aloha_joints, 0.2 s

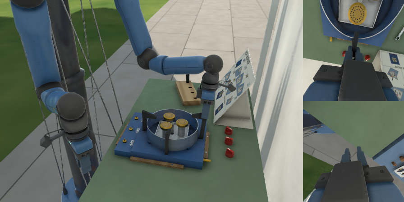R joints 23 -12 125 0 -113 -93, 328 -322 182, 0 0 -100, 94 -35 1, 24. L joints -3 15 90 5 -106 -157, 525 177 162, -1 -8 -100, -33 94 -7, 12. Torso joints 831. Base. Camera 832 -678 768, -48 71 -52, 83 55 -1
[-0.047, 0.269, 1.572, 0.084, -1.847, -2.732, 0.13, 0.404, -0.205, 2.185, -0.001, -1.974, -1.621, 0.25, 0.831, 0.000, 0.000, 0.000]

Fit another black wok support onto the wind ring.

[-0.049, 0.268, 1.563, 0.069, -1.833, -2.734, 0.00, 0.401, -0.204, 2.184, -0.002, -1.975, -1.619, 0.25, 0.831, 0.000, 0.000, 0.000]
